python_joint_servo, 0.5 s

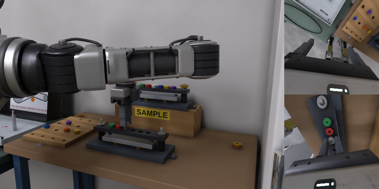R joints 101 76 -103 126 -89 87 -21, 340 -301 81, 0 0 -100, 94 -34 0, 21. L joints 121 46 -94 112 -63 98 -113, 367 168 244, 0 0 -100, 0 -100 0, 110. Torso joints 402. Base. Camera -471 -427 347, 97 9 -21, 9 -100 0
right.servo_j([1.769, 1.335, -1.790, 2.206, -1.548, 1.521, -0.360])
right.gripper.move(0.021)
left.servo_j([2.109, 0.804, -1.648, 1.955, -1.107, 1.716, -1.969])
left.gripper.move(0.110)
torso.move(0.402)
base.move(0.000, 0.000, 0.000)

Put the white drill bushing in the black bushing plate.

right.servo_j([1.737, 1.333, -1.805, 2.205, -1.582, 1.487, -0.358])
right.gripper.move(0.000)
